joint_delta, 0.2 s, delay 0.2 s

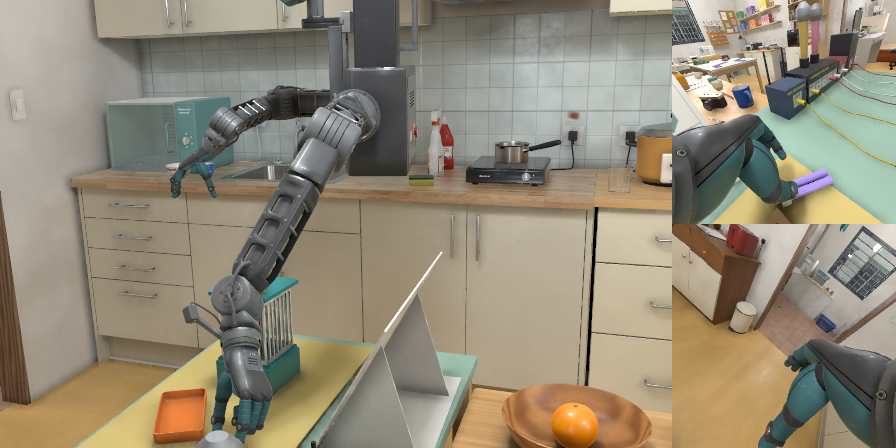R joints 91 24 -95 106 -128 82 -93, 530 7 275, 0 0 -100, 100 0 0, 96, tips 15 -12 123, 21 106 124, 4 106 125, -13 107 122. L joints 61 96 -122 60 64 -35 147, 129 944 80, 28 32 -91, 75 -66 0, 22, tips 15 -21 124, 15 -72 125, 6 -44 74, -10 -41 66. Torso joints 387. Base. Camera -227 1867 644, 18 -96 -23, -98 -18 -3

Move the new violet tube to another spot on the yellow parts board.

L466441458445553537529499t500500500i500500500m501500500r500500499 B500500500
